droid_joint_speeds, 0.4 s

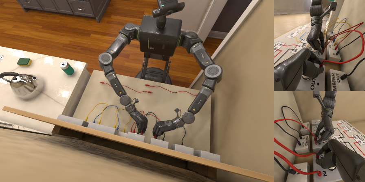R joints 99 19 -106 66 20 1 33, 733 28 139, 78 21 -58, 7 90 42, 1, tips 12 36 124, 16 58 126, 7 45 63, -10 43 56, -22 42 51. L joints 107 30 -120 59 16 30 47, 733 117 141, 68 -30 -67, -1 91 -42, 0, tips 15 -36 124, 16 -58 126, 6 -45 63, -10 -43 56, -22 -42 51. Torso joints 218. Base. Camera 840 58 1013, -39 -14 -91, -24 97 -4

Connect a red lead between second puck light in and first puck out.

[0.01, -0.05, -0.05, -0.14, 0.02, 0.10, 0.03, 1.00, 0.003, 0.011, -0.004, 0.001, -0.007, -0.004, 0.000, 0.000, 0.000, 0.000, 0.000, 0.000, 0.000, 0.000, 0.000, -0.04, -0.08, 0.00, -0.19, 0.00, 0.11, 0.03, 1.00, 0.000, 0.000, 0.000, 0.000, 0.000, 0.000, 0.000, 0.000, 0.000, 0.000, 0.000, 0.000, 0.000, 0.000, 0.000, 0.000, 0.000, 0.000, 0.000]
